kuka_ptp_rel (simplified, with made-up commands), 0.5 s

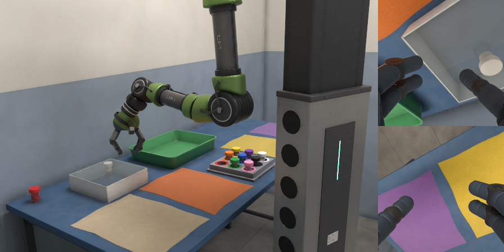R joints 37 -2 118 -31 -90 -134, 359 -499 228, 0 1 -100, 0 100 1, 60, tips 0 -39 145, 12 38 146, -12 38 146. L joints 19 -13 113 -28 -69 -116, 423 371 137, 20 -6 -98, 26 97 -1, 40, tips 0 29 146, 12 -28 147, -12 -28 147. Torso joints 745. Base. Camera -779 835 555, 83 -50 -26, -52 -85 -3

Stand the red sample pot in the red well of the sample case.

R: GRIP(60.1)
L: PTP_REL {A1 12.39, A2 10.06, A3 -9.74, A4 3.41, A5 2.51, A6 -6.16}
L: GRIP(39.4)
